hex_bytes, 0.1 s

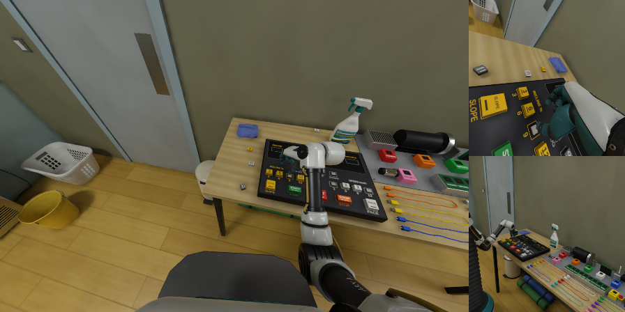R 228 558 434, -1 100 5, -47 -5 88, 25, tips 15 19 124, 15 74 125, 6 44 74, -10 40 66, -22 39 60. Base. Camera 649, 0 75 67, 100 0 0

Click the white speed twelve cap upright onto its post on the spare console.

86E92580D80C80B681BC2800800800800800800800800800800800800800800800800800800
